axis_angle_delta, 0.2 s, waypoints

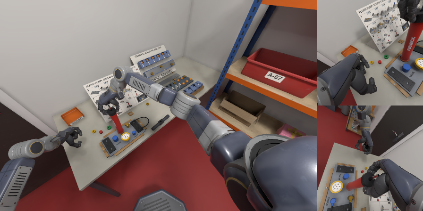R 584 96 999, 0 0 -100, 7 100 0, 44, tips 14 16 124, 24 74 125, 6 75 125, -10 43 56, -22 41 51. L 526 287 892, 1 -34 -94, -100 -3 0, 19, tips 17 -23 106, 17 -71 108, 6 -43 74, -10 -40 66, -21 -39 60. Base. Camera 110 -23 1498, 64 -21 -74, -31 -95 0

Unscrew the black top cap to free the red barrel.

right position: 0.0 0.0 0.0; rotation: 0.00 0.00 -1.00 21.4; gripper: 5.1; thumb: 0.1 -0.3 0.0; index: 0.0 0.5 0.0; middle: 0.0 0.3 0.0; ring: 0.0 0.0 0.1; little: 0.1 -0.1 0.1
left position: 0.0 0.0 0.0; rotation: 0.02 -0.10 0.99 0.9; gripper: 2.0; thumb: 0.0 0.1 0.0; index: 0.0 -0.1 0.0; middle: 0.0 0.0 0.0; ring: 0.0 0.0 -0.1; little: 0.0 0.0 0.0
base: 0.0 0.0 0.0
